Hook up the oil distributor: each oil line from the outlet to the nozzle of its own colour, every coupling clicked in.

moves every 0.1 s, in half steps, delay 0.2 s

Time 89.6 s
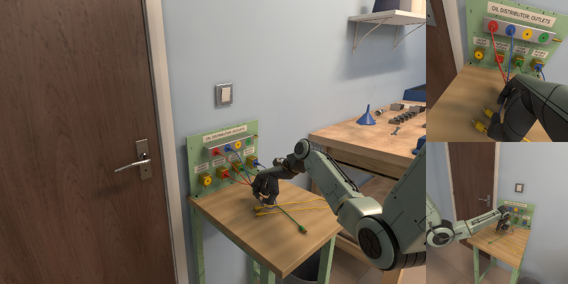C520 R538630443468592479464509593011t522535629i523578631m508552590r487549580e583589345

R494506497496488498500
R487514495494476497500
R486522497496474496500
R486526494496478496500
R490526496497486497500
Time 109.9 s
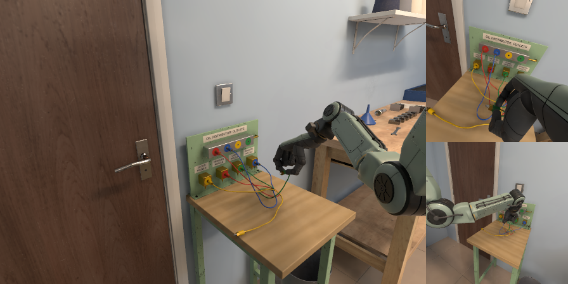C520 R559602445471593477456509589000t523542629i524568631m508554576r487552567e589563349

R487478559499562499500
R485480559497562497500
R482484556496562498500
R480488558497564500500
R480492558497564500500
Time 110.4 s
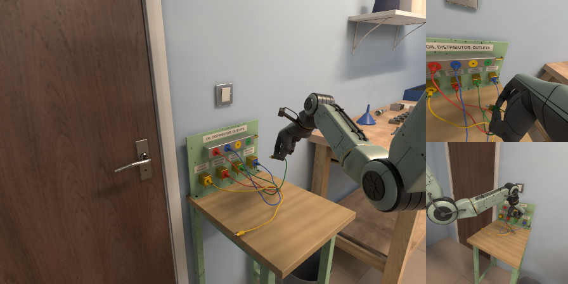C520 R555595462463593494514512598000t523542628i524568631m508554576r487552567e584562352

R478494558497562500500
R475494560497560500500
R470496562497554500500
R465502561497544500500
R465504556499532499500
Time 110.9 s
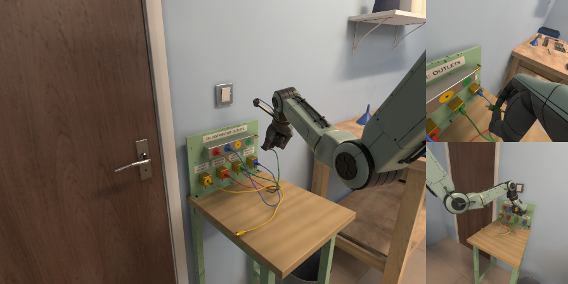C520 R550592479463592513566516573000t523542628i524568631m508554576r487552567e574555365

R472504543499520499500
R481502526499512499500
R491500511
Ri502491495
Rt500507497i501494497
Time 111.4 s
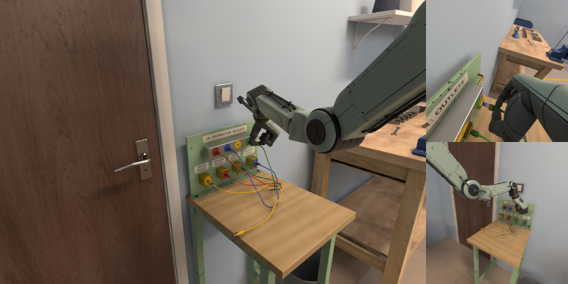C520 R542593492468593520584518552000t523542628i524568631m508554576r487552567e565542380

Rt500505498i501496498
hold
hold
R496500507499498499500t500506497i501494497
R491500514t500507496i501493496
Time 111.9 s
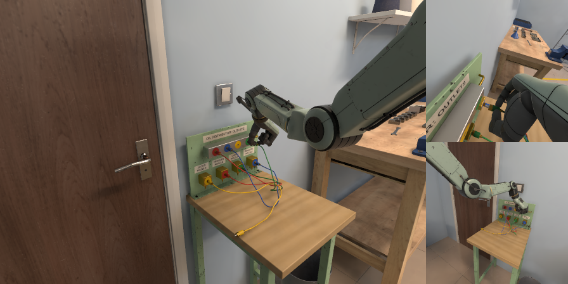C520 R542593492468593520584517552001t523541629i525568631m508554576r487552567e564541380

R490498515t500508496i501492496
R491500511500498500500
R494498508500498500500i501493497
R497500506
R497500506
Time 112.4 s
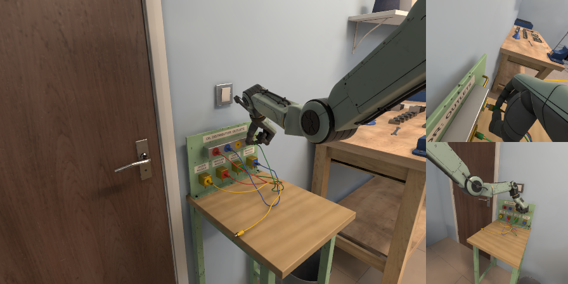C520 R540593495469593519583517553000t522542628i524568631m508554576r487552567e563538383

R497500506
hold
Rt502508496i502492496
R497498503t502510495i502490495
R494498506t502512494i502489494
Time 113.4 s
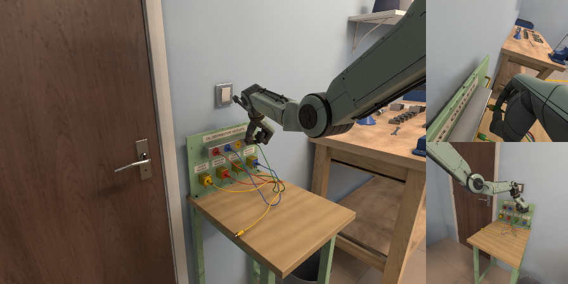C520 R539593497469593519583517553000t521542628i525568631m508554576r487552567e562535385

Rt504516492
hold
hold
hold
Rt506522486i503478485m500500501
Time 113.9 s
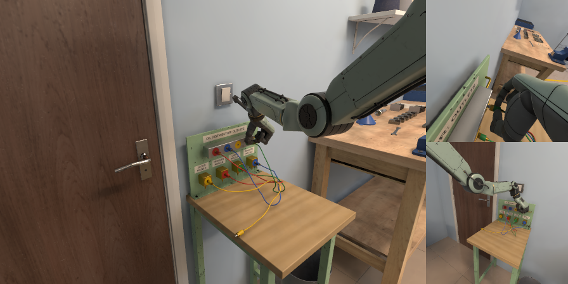C520 R539593497469593519583517553000t520543628i527568631m508554576r487552567e562535385

Rt507526484i504475482
R493496504t507527483i505474482
R494496506i506474482
R494496508m500500499
R490496510
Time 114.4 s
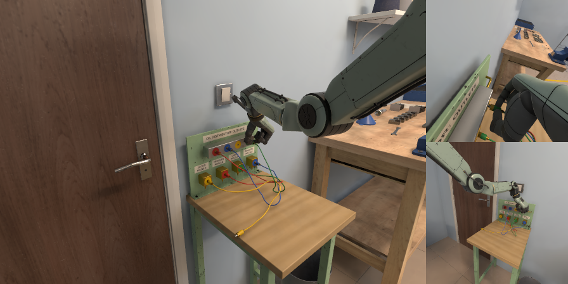C520 R538593497469593519583517553000t521543628i524568631m508554576r487552567e562535385

R484494515
R478494518
R475492521
R473492521
R473492521
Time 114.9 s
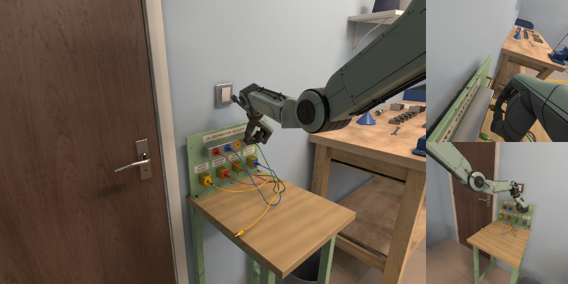C520 R538593498469593518583517552000t520544628i524568632m508554575r487552567e561533387

hold
R477492514
hold
hold
hold
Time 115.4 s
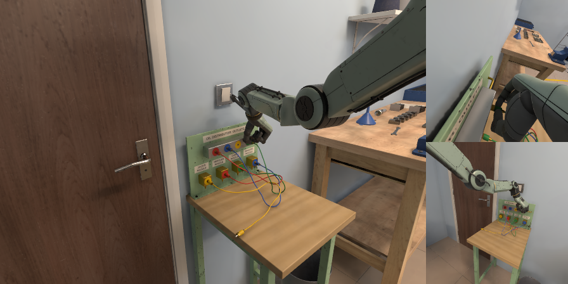C520 R537593499469593519583517552000t519544628i524568632m508554575r487552567e560531388

R483494511
R491496505
R496496501
R499498499
R499498499
R499498499t505526483i506473480
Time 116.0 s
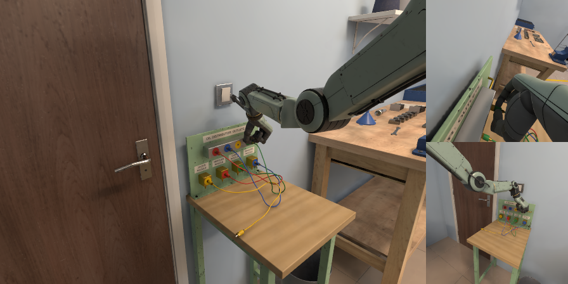C520 R537593498468593519583517553000t520544628i524568632m508554575r487552567e561533387

R500498500
hold
hold
hold
Rt503514492i503485491
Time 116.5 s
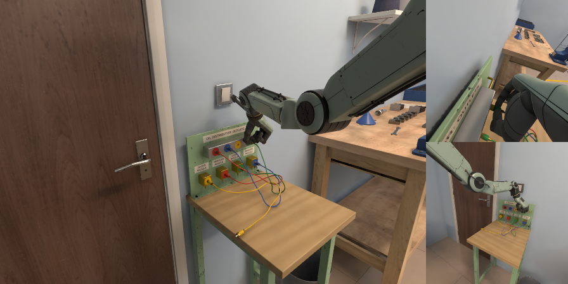C520 R537593498468593519583517553000t521544629i525568632m508554575r487552567e561534387

R499498501t500501500i500499500
R497498500t500499500i500501500
hold
Rt501499499
R500498497i500500499
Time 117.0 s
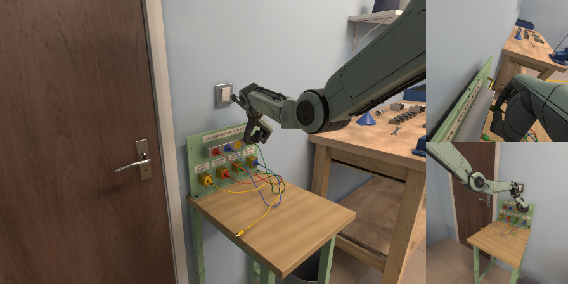C520 R537593498469593519583517553001t520542629i524570633m508554575r487552567e561533387

R506482489500498500500t501495500i500504499m500500501r500500501
R512468475500496500500t501493500i500508498m500499506r500498505
R509470458501486499500t501495500m500498509r500499506
R504482444501474499500t500499500i499503499m500498509r500499506
R500490436503468497500t500501500m500500507r500499506
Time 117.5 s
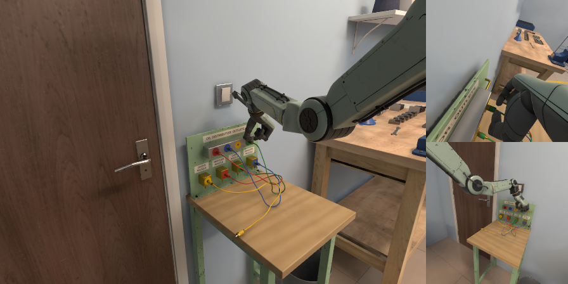C520 R538588495468593519581517556009t522536629i524576631m508553579r487551571e562537384

R493502429503460497500i500499500m500501505r500498505
R488512418504450499500i500499500r500498504
R485522409504444499500
R481530405504440499500
R478534405506438500500r500500501
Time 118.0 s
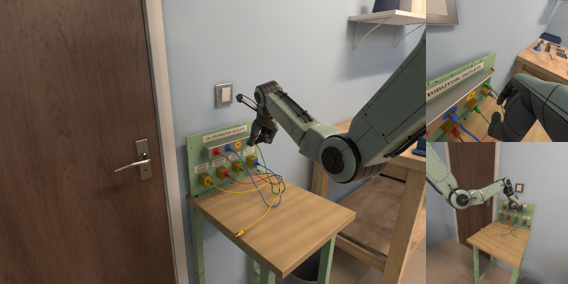C520 R537588475465593510556512582009t522537628i523577630m508553589r487548579e569553366

R478540405506440500500
R479544409506442500500
R479546412506444503500
R479550417504448504500
R479556423503450503500
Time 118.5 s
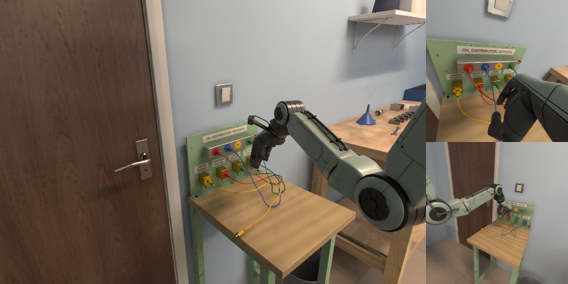C520 R531598449465594496504506600009t522537628i523577630m508553589r487548580e578565343

R482558432503456503500
R483560439501460504500
R484560443501464504500
R486560447501466504500
R485562453500470503500
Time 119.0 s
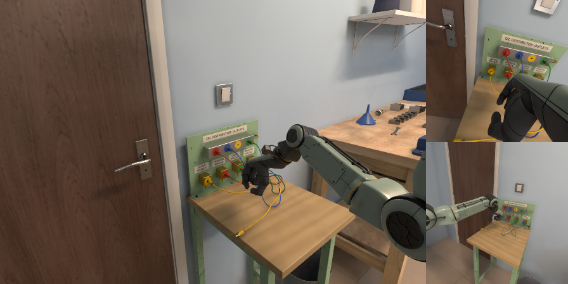C520 R526613429468593484462503592009t522537628i523577630m508553589r487548580e583568330

R487560457500474503500
R489550466501478501500
R492538474501484501500
R495522486500490503500
R499508493
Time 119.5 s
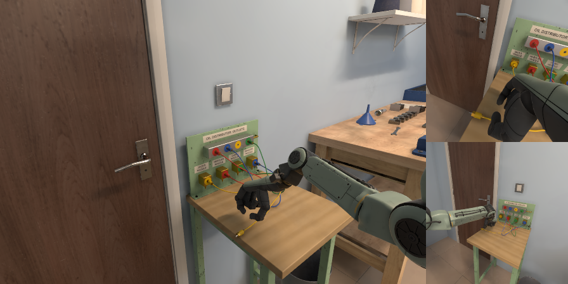C520 R522628417471593477440500580009t522537628i523577630m508553589r487548580e584569326

hold
hold
hold
R489508488500502500500
R478518477501504499500
R475524474
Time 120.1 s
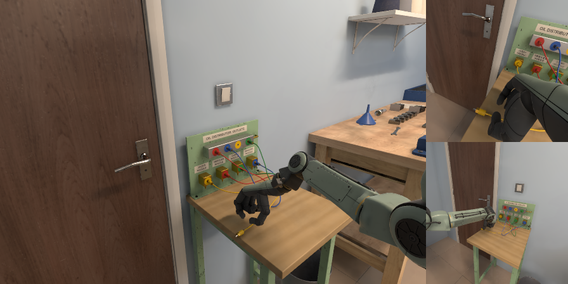C520 R522630416470593476438500578009t522537628i523577630m508553589r487548580e584569326

R479526478500502500500
R488526487
R494524494
R499514499
hold
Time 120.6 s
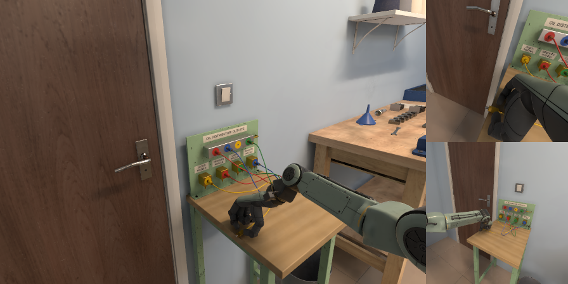C520 R516637410471593477439500580009t522537628i523577630m508553589r487548580e584569322

hold
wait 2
Rt500502500i500497500
Rt500504500i500495500
hold
Ri500495500
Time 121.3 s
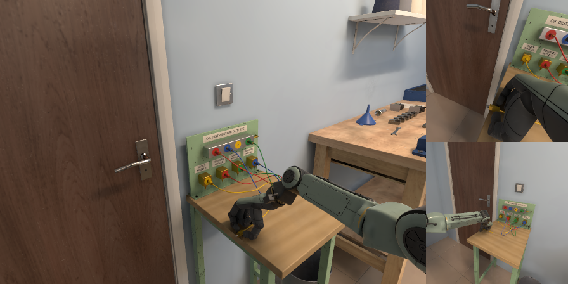C520 R516638410470593477439500580007t522538628i524575630m508553589r487548580e584569323

Ri500495500
Rt500502500
Rt500500499i500499499
Rt501504497i501496497m500500498r500500497
Rt502508495i502492495m500500496r500500496
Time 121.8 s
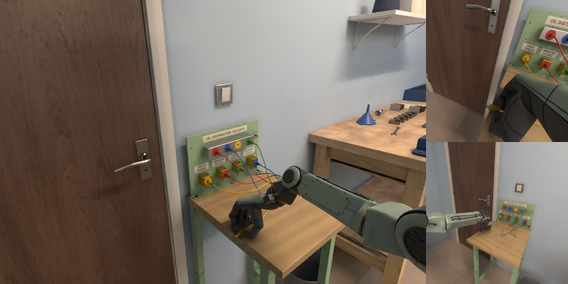C520 R516638410470593477439500580001t522541629i524569631m508553589r487548580e584569323

Rt502509496i502491496
Rt501510496i501491496m500500496r500500496
Ri501491496m500500496
Rt501510496m500500496r500500497
Rt501510496i502490496m500500496r500501497
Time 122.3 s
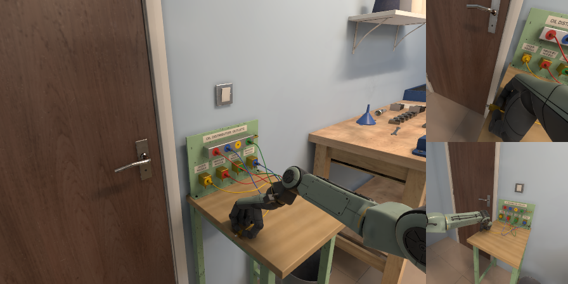C520 R516638410470593477439500580000t523542628i525568630m508553584r487548575e584569322

Rm500500496r500501497
R500488500
R500466503500502500500t501511495m500501497r500501497
R503446509500508500500
R507430521499516499500
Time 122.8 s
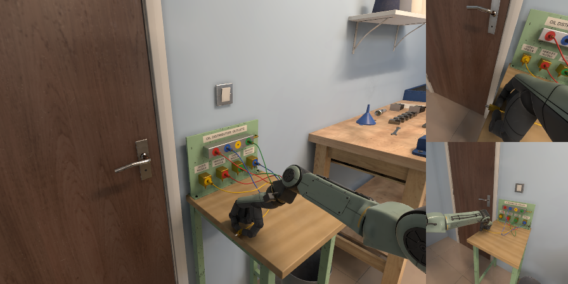C520 R516636410470593477440500580000t522542628i525567630m508553578r487549570e584569322

R511420534499524499500m500500499r500502499
R512414544499530499500
R513414548496534498500
R514414553496536498500
R516416557496540498500
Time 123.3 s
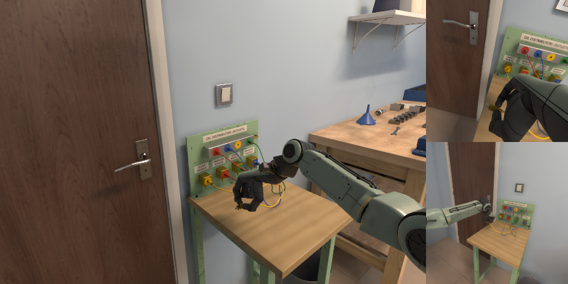C520 R519615419467593483458501591000t522542628i525568631m509554576r487552568e584569322

R517420561497544497500
R518434568496550498500
R521448577496556498500
R524466583496560498500
R524486585494562500500
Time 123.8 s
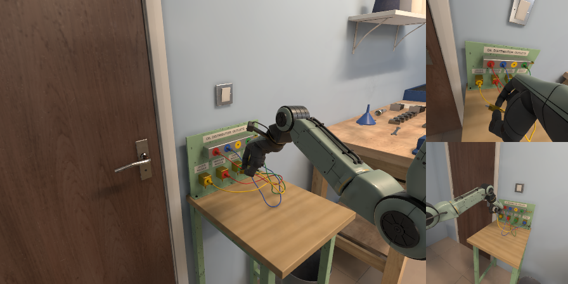C520 R523594436462592495500506600000t522542628i525568631m509554576r487552568e580568331

R521498585494562500500
R521502585497562500500
R522502584497562500500
R521502585496562501500
R514504584496556501500
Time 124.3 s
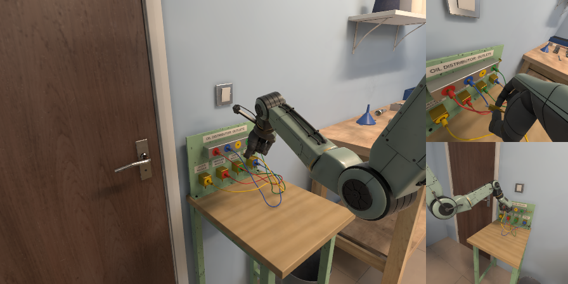C520 R530591460463592512555511583000t522542628i525568631m509554576r487552568e572562348

R502506581497546500500
R493510568499532501500
R482510548500516500500
R484508527
R491504511
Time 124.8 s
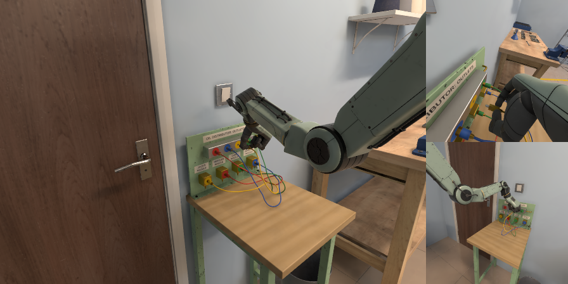C520 R532593482469592524584515553000t522542628i525568631m509554576r487552568e562549369

hold
hold
hold
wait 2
R496500504501492501500
R491500511503484503500
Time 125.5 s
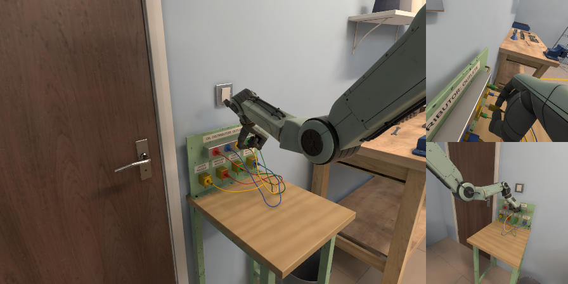C520 R530594484470592524584514552000t522542628i525568631m509554576r487552568e559546373

R493500513
R494500511500496500500
R493500510
R493500507
R494498506
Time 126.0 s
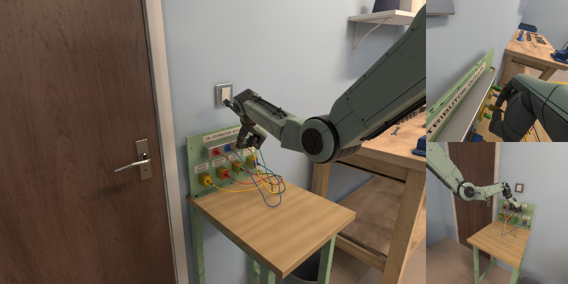C520 R528594486467592523580514559000t522542628i525568631m509554576r487552568e560545374

R494498506
R493498507
R490498507
R490498507
hold
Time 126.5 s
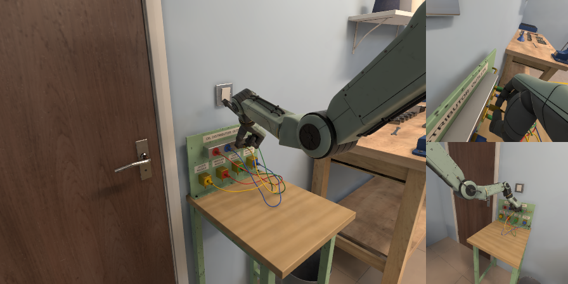C520 R527594488467592522580514558000t522542628i525568631m509554576r487552568e559543376

hold
hold
Rt504510495i502490494
hold
hold
R493498504t504517492i503484490m500500501r500499501
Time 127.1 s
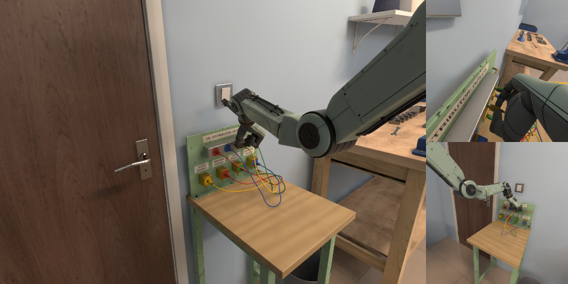C520 R527593488467592523580514558000t521542628i525568631m509554576r487552568e559543376

R490498504t505525485i504477483
Rt505526485i505476483
R491496505i506475483r500500499
R490496507m500500499
R487496510t505526484i506475482
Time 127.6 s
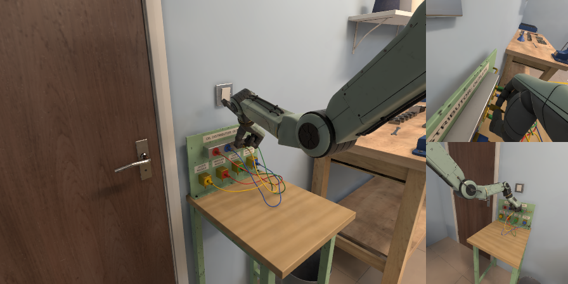C520 R527594488467592523580514558000t522543628i525568630m508554577r487551569e559543376

R481496515
R477494516
R471492519
R470492521
R473494518
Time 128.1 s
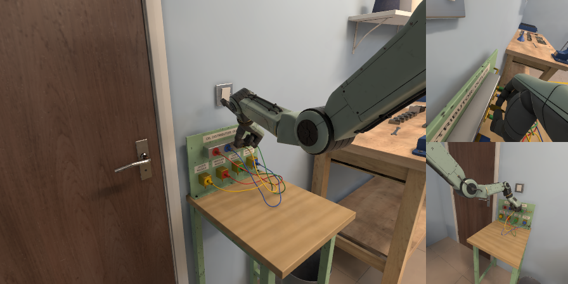C520 R526593489467592522580514558000t520544628i524569631m509554576r487551568e558541377

R477492514
hold
hold
R481494509
R490496504
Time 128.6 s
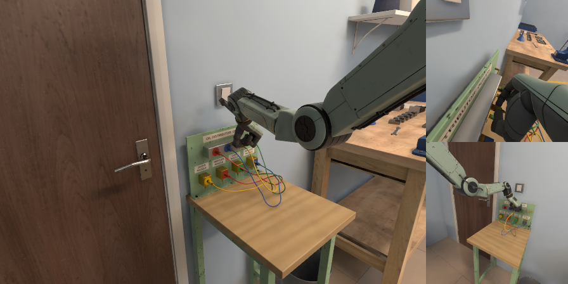C520 R525593490467592522581515557000t519544628i524569631m509554576r487551568e557540379

R496498501
R499498499
R500498497
R500498497
R500498497
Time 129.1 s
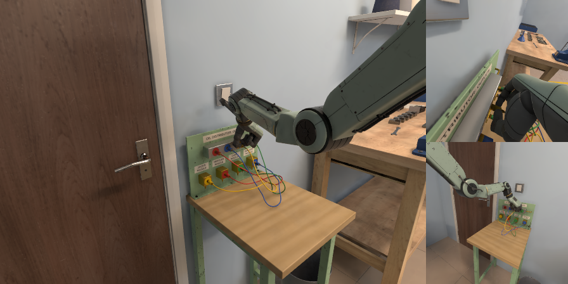C520 R525593490467592523580514558000t520544628i524569631m509554576r487551568e558542377

hold
hold
Rt502514493i503486492
R499498499t499500500i500499500
Rt500499500i499500500
R497500500i499501500
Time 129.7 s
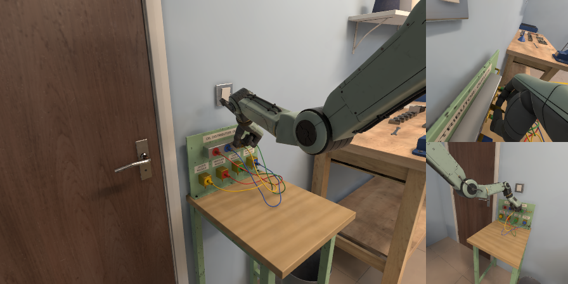C520 R525593489467592523580514558000t521544628i524569631m509554576r487551568e558542377

Rt501499499
R500498497i500501499
R506484489t500495500i499504499m500500501r500500501
R516468479t500492500i499509498m500499506r500498506
R528458465t501489501i499511499m500499507r500497508
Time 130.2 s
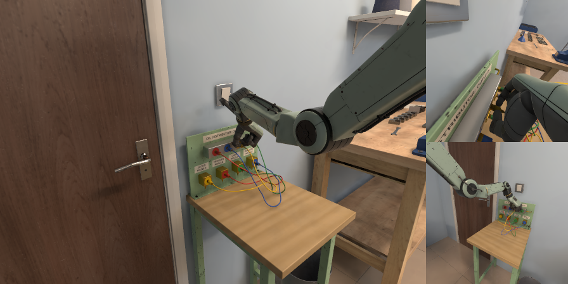C520 R525592489467592523580514559002t521542628i524572632m509554576r487551568e558542377

R536456451t501489501i499510500m499500507r500498508
R545458440t501492501i499507500m499500507r500499506
R550462433m500500506r500500504
R554464429i500501500
R554464429m500500502
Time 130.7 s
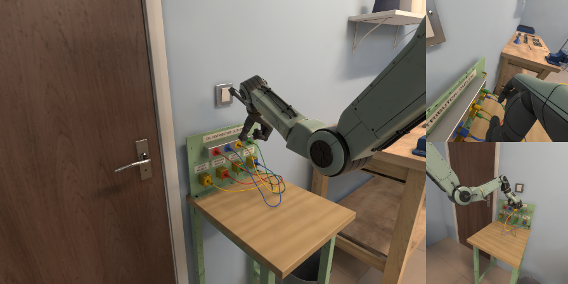C520 R534581477467591523580514559023t522527629i522586631m508553586r487548578e563550368

R551468432
R547472439
R535478453
R525484468
R513492482
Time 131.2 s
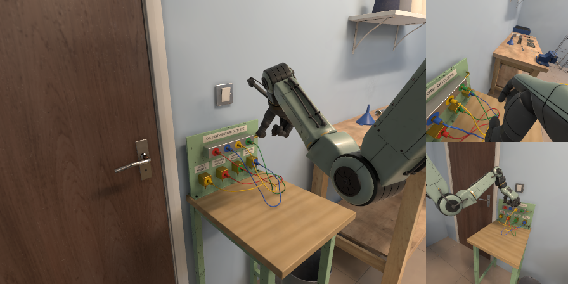C520 R548572458467591523580514559024t522527629i522586631m508552589r487548579e571559355

hold
hold
hold
hold
hold
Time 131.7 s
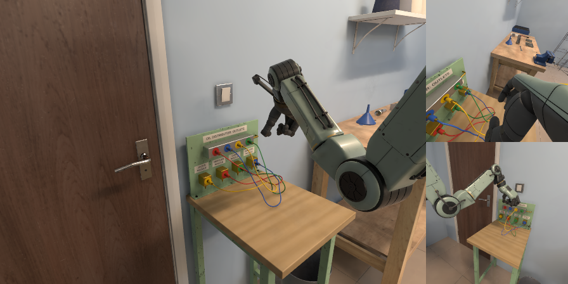C520 R550571455467592523580514559024t522527629i522586631m508552589r487548579e573561352

hold
hold
hold
hold
hold
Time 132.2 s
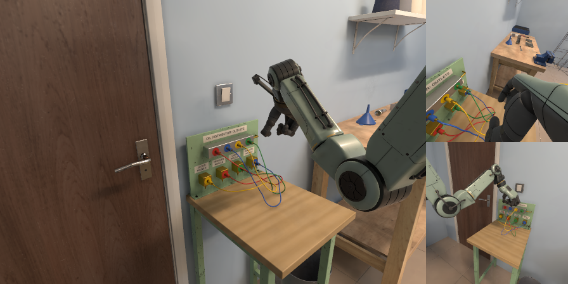C520 R550571455467592523580514559024t522527629i522586631m508552589r487548579e572561352

hold
hold
hold
hold
hold
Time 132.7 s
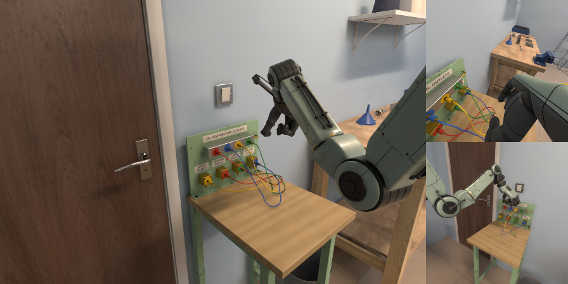C520 R550571455467592523580514559024t522527629i522586631m508552589r487548579e572561352

done
